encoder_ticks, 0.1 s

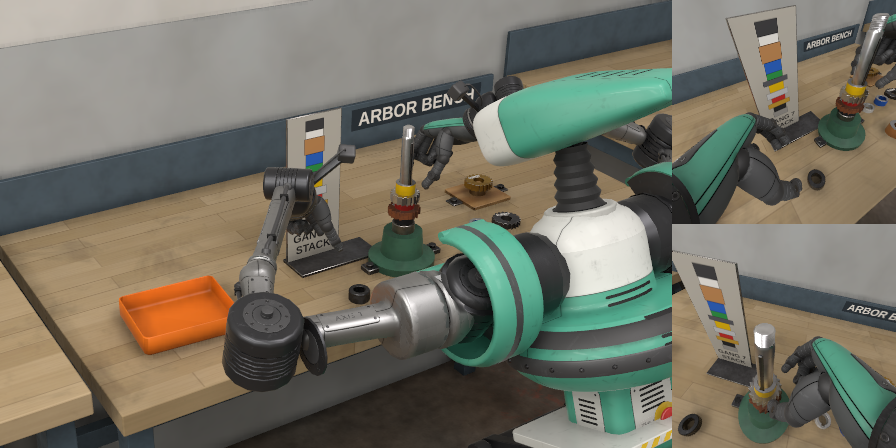R joints 109 49 -67 123 -112 75 -93, 549 -28 172, 3 49 -87, 100 -5 0, 27, tips 15 17 124, 15 76 125, 6 44 74, -10 40 66, -22 39 59. L joints 142 88 -107 129 102 -53 40, 497 193 134, -9 -49 -87, -98 19 -1, 51, tips 15 -14 124, 24 -79 125, 6 -79 125, -10 -40 66, -21 -39 59. Torso joints 75. Base. Camera -769 1017 957, 74 -49 -47, -54 -84 2
3289,2604,1289,3443,775,2898,990,27,15,17,124,15,76,125,6,44,74,-10,40,66,-22,39,59,3668,3052,832,3516,3205,1443,2499,51,15,-14,124,24,-79,125,6,-79,125,-10,-40,66,-21,-39,59,75,0,0,2048

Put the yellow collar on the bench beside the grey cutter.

3282,2567,1271,3436,738,2896,1019,22,15,21,124,15,71,125,6,44,74,-10,41,66,-21,39,60,3668,3052,832,3516,3206,1443,2499,50,15,-14,124,23,-79,125,7,-79,125,-10,-40,66,-21,-39,59,75,0,0,2048
